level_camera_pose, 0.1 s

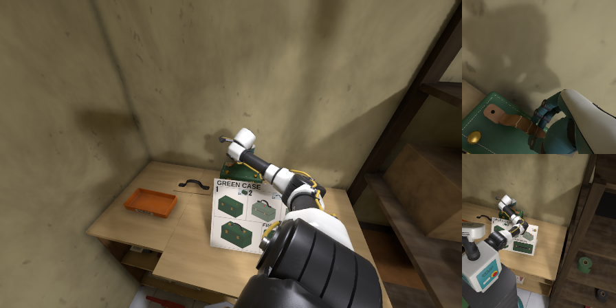R 61 571 709, -1 100 0, 20 0 98, 15, tips 15 30 124, 24 60 125, 6 59 126, -10 42 56, -22 42 51. Base. Head -54 37. Camera 1568, 0 60 80, 100 0 0
R515643427499600500520500598015t500500500i500500500m500500500r500500500l500500500 B500500500 E500500

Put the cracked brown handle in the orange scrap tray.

R515638427499600500520500598000t502520493i498491497m500489495l501499500
